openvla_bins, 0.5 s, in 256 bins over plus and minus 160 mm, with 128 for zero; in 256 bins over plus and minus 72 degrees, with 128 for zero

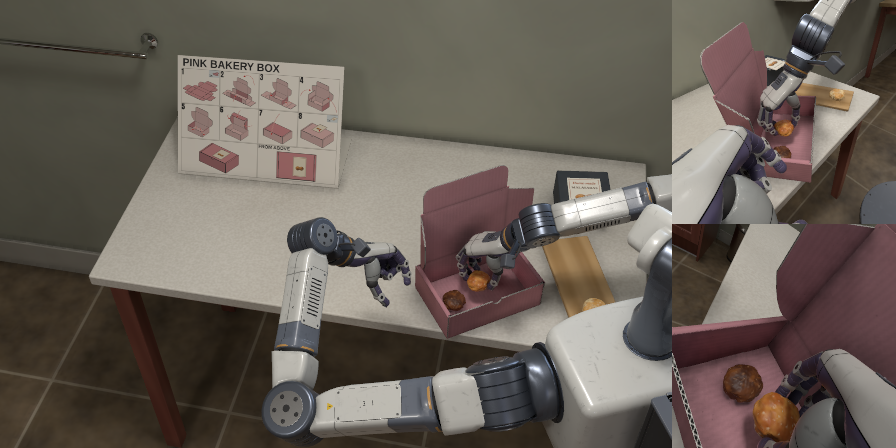R 309 118 1925, 2 74 68, -85 -35 40, 42, tips 17 17 125, 21 74 126, 4 75 125, -12 63 122, -28 68 109. L 117 128 1739, 42 82 38, -65 57 -51, 34, tips 15 -13 124, 15 -80 125, 7 -43 74, -10 -40 66, -21 -39 59. Camera 1540, -5 -69 -72

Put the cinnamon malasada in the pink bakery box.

129 147 147 128 128 128 108 128 128 128 128 128 128 128 128 128 128 128 128 128 128 128 128 128 128 128 128 128 91 128 128 128 128 128 128 128 128 128 128 128 128 128 128 128
